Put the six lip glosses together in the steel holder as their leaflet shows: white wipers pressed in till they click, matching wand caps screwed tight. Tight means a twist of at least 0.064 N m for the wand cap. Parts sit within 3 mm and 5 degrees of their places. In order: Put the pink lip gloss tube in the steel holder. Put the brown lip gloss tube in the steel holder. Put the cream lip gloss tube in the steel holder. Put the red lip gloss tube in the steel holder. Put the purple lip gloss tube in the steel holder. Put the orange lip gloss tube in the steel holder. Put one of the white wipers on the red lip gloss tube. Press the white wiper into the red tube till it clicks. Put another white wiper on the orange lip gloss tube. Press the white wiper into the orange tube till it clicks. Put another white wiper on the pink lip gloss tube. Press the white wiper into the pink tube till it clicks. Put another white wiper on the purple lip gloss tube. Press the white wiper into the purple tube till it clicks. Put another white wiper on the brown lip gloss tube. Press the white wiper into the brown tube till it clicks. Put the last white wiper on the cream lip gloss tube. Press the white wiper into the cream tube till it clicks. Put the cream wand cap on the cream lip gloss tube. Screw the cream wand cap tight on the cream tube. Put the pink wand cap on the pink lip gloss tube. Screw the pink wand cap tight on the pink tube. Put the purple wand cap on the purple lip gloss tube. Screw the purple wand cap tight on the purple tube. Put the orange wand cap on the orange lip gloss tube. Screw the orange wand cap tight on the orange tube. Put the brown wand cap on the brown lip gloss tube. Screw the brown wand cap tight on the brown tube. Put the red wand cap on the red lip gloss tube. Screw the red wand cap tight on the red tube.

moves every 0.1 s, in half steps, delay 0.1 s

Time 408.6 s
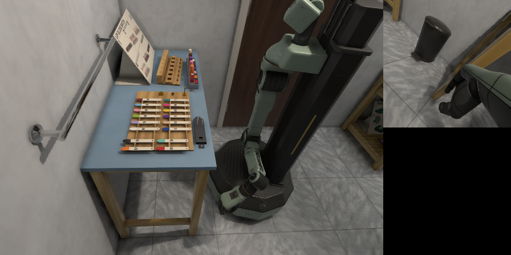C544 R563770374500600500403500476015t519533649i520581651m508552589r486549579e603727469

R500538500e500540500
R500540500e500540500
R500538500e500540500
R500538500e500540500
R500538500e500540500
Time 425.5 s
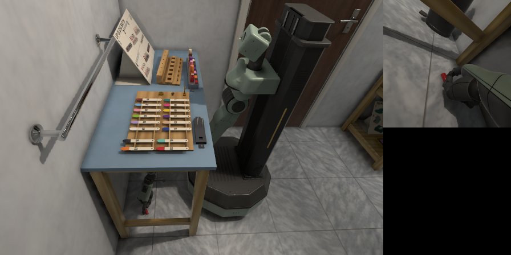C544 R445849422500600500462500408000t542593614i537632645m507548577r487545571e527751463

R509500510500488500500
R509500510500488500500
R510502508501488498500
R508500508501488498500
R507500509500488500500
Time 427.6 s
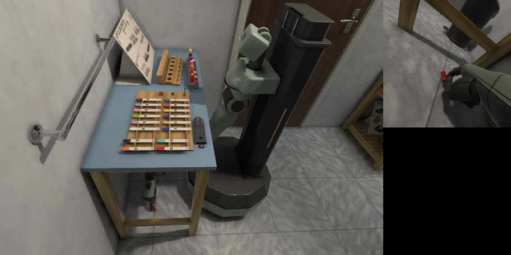C544 R451848429500600500490500401000t542593614i537632645m507548577r487545571e524749465

R500458500e498456499
R500464500e498460499
R500478500e498474499
R500492500
hold
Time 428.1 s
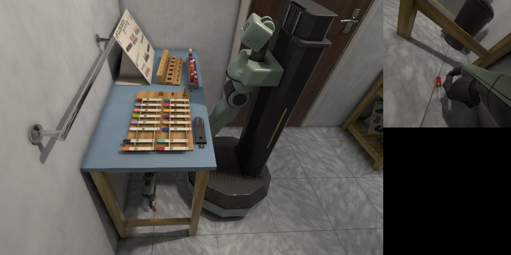C544 R451838429500600500490500401000t542593614i537632645m507548577r487545571e524739465

hold
hold
R505496493501514507500
R508490486503528514500
R512488481506536518500
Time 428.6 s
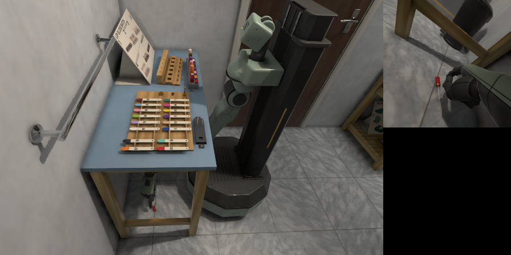C544 R451838428498600501485500401000t542593614i537632645m507548577r487545571e527740465

R511486479507544520500
R512486477507542520500
R511486479507538520500
R508488482508532516500
R506490485507526514500
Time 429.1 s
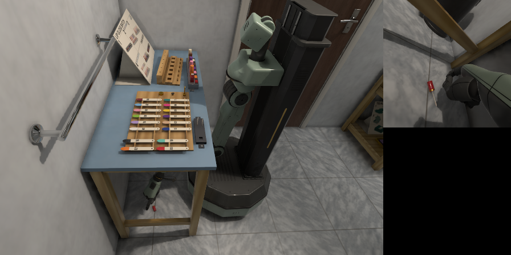C544 R454834423483598511450501413000t542593614i537632645m507548577r487545571e552746465

R506492485506524511500
R507494488507522509500
R504492486507520509500
R505494487508520508500
R505494487508520508500
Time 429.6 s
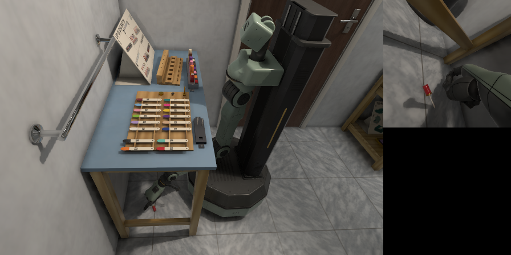C544 R455832420477595522431500427000t542593614i537632645m507548577r487545571e559747466

R504494486508522508500
R504492486510524508500
R504490486511526509500
R504492484512528507500
R505492483512528507500
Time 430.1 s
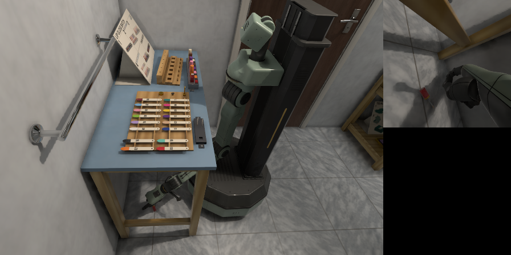C544 R456830417476590536417500445000t542593614i537632645m507548577r487545571e558747464

R502492486510520506500
R502496494506510502500
R500500500
hold
hold
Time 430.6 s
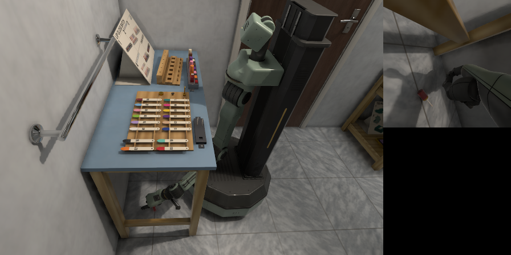C544 R457828415479586546409500458000t542593614i537632645m507548577r487545571e554746459

Rt499497503i498500500
Rt498479520i494498502m500501502
Rt491444536i489496503m501502506r500501503
Rt484415532i488494503m501503510r500502505
Rt484422516i491494502m501502509r500503507
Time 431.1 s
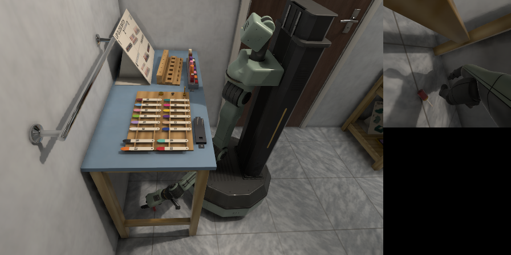C544 R457828415479587545409500458012t537558643i529630647m507549581r487546573e554746459

Rt486445499i493496501m500502506r500502505
Rt492473495m500502503r500501504
hold
Rt498499500
R500502500t500506501i500497501
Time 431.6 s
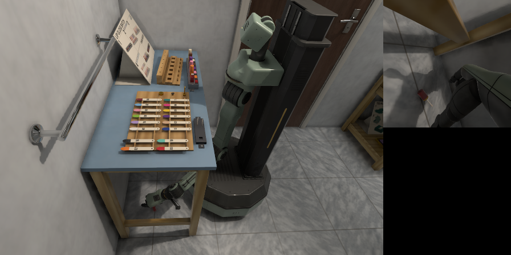C544 R457828415479587545409500458082t520487648i520625648m508552589r487548580e554746459

R500506500t500510501i500493502
R500510500t500511500i500490501
R500512500t500508500i500489500
R500512500t500507500i500490499
R500510500i500491500
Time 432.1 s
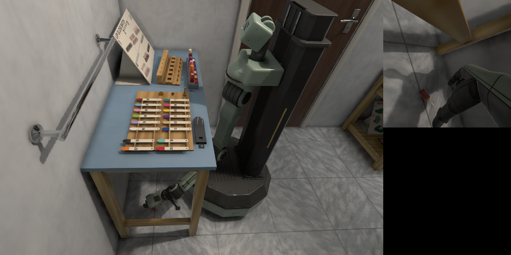C544 R457831415479587546409500458062t520501651i520612650m508553590r487548580e554746458

R500506500t500502498i500490500
Rt500505499i500490500
R498500499t500508500i500489500
Rt500510500i500489500
Rt500511500i500489500
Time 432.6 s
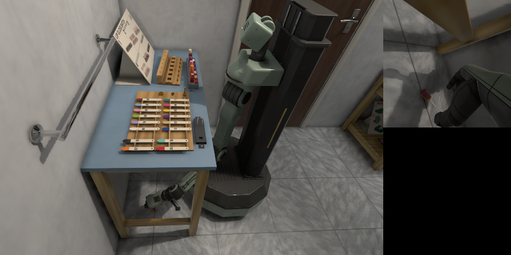C544 R457832415479587545409500458046t520509649i520596650m508553590r487548580e553746458

Rt500511500i500489500
Rt499511500i500489500
Rt500510500i500496500
Rt500510500i500496500
Rt500499500i500499500
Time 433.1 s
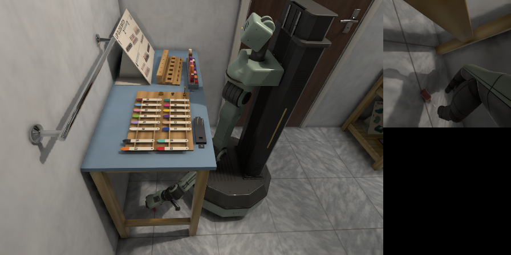C544 R457832415479587545409500458023t519525649i520582650m508553589r487548580e553746458

Rt501501499i501493499m500500499r500501499
Rt500501500i500499500m500500501r500501500
Rt500504500i500499500m500500501
Rt500504501m500500501
Rt500501500i500501500
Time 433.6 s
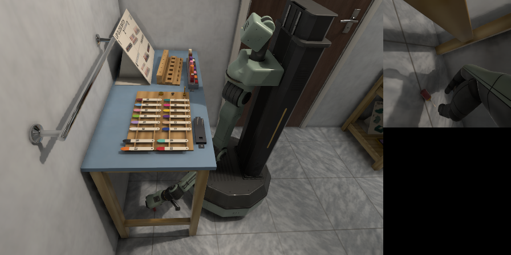C544 R457832415479587545409500458018t520529648i520579650m508552590r487549580e553746458

R501506498t500504499i500495499m500500499r500500499
R502516496498498499500t500502500i499500500r500499500
R504526495t500505499i500497499r500499499
R504532495500498500500t500508499i501494499m500500496r500500497
R502532494500496500500t500499500i500501500m500500501r500500501
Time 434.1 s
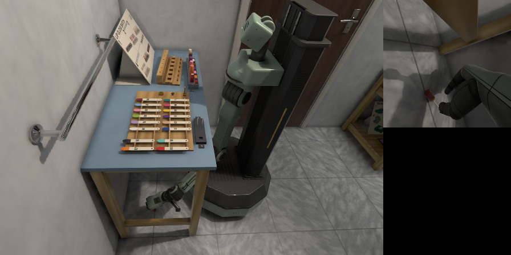C544 R457836414479587545410500457012t520534648i521577649m508552589r487548579e552746457

R502528494i499504501r500500501
R502520496500498500500t500496501r500500502
R503510499
hold
R500500500
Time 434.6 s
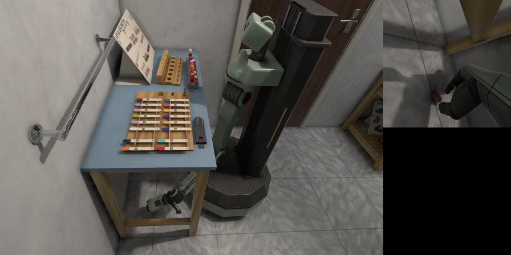C544 R458842413478587545411500455014t520533649i520579650m508552590r487548580e550745454

hold
R501504498
R503512493
R505520489
R503522488
R504520491
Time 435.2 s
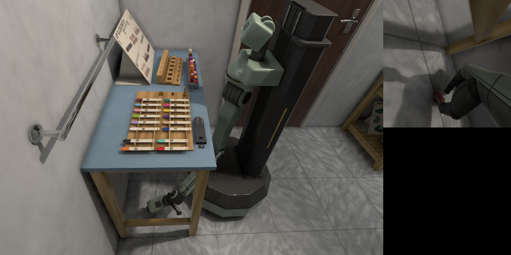C544 R458844412478587545411500455014t520533649i520579650m508552590r487548580e548744453

R502518494
R502514496
hold
hold
hold
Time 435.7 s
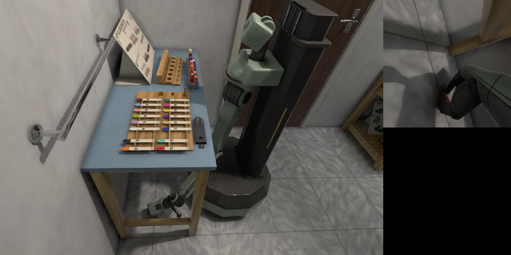C544 R459848410478587545411500455014t519533649i520579650m508552590r487548580e545743449

Rt500503500i500498500
Rt500505500i500496500
hold
Rt500505500i501495500
Rt500504500i501494500
Rt500504500i501493500
Rt500504500i501492499
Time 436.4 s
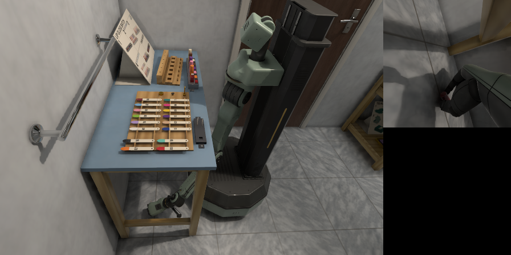C544 R458848410477587544411500455007t519539649i520578651m508552590r487548580e545743449

Rt500500499i501495499
Rt501504498i502491497m500500498r500500499
Rt501509497i502486496m500499496r500500496
Rt501513496i502484495
Rm500500496r500500496
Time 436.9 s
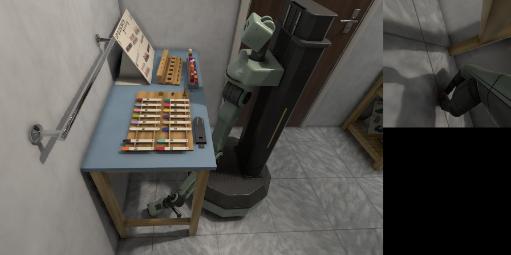C544 R458848410477587544411499455004t520540648i521575651m508552588r487548578e545743449

Rt501512497m500500496r500500497
Rm500500496r500500497
Rm500500496r500501497
Rm500500496r500501497
hold
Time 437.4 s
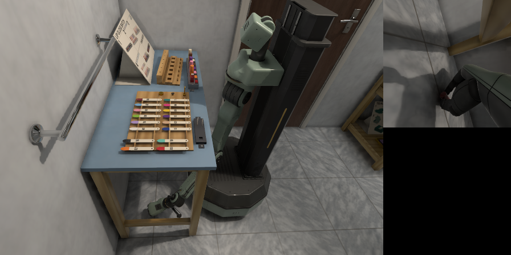C544 R458848410477587544411499455003t519541648i521575651m508552582r487549573e545743449

R503500503m500500496r500501497
R503492503
R498482504t501510497i502488496m500501497r500501497
R495474507t501506498i501492498r500501498
R495470511t501505499i501494499m500501500r500501500
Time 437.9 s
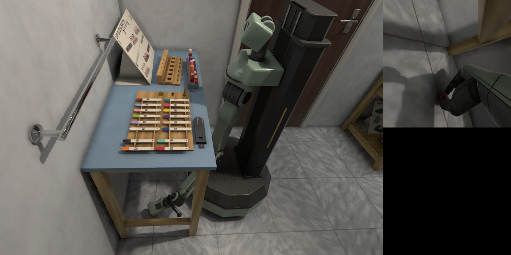C544 R459846410478587544411500455003t519541648i521574650m508553577r487550569e547744451

R495468513m500501501
R491468516m500500502r500500502
R491470516t501507498
R495478511
R498488506
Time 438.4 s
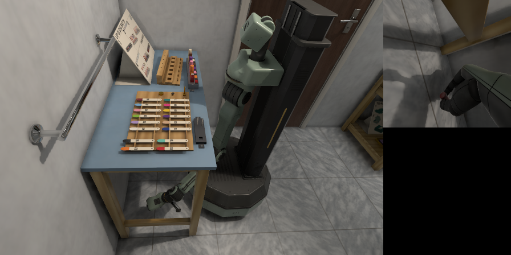C544 R457837414478587544411500455005t520540649i521574651m508553578r487551569e552746457

hold
hold
R500482504494502498500
R502462510487506495500
R507448514482510492500
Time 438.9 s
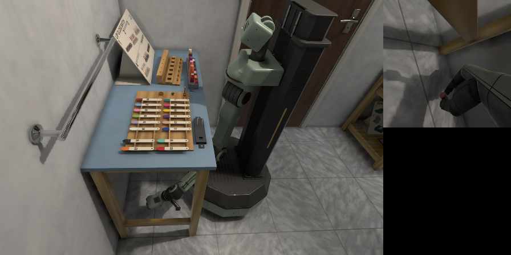C544 R457834415479588543410500456005t520540649i521574651m508553578r487551570e553746459

R508442516480512492500t501507498i501492498
R508436516478516491500t501509497i501491497m500500499r500500499
R511432515478522491500t501510497i501489497m500501499
R512432512480526492500t502511497i502488497m500501498r500500498
R514436508481528494500t502513496i502488496
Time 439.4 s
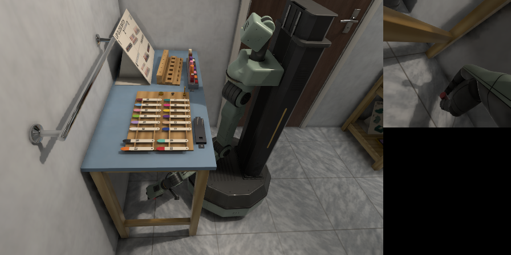C544 R460818418491596526405500469004t520540648i521574651m508553577r487551569e561747466

R515438506482528497500i502487496
R517438505484530498500r500501500
R517438507484530498500
R515440506484528498500
R513450505486526498500
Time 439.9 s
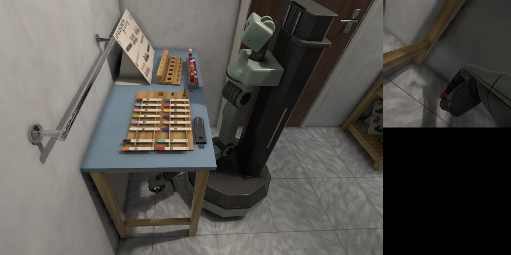C544 R465800420499600509400499495004t520540648i521573650m509554576r487552568e566747469

R512462503489520500500
R506478500494512500500
Rt501511497i501489497
Rt501510497i501491497
Rt501506499i501495499
